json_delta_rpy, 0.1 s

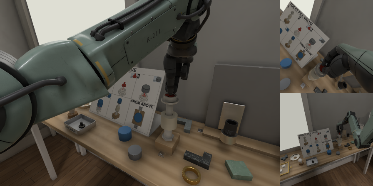R 679 13 246, -5 4 -100, 89 45 -2, 1, tips 19 46 148, 31 67 150, 7 64 149, -14 51 67. Base. Camera 298 -230 416, 64 67 -38, 71 -70 -4

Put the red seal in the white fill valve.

{"arm": {"position": {"x": -1.0, "y": 0.1, "z": -1.6}, "rotation": {"roll": -0.4, "pitch": -1.5, "yaw": -0.2}, "grip": 0.00}}
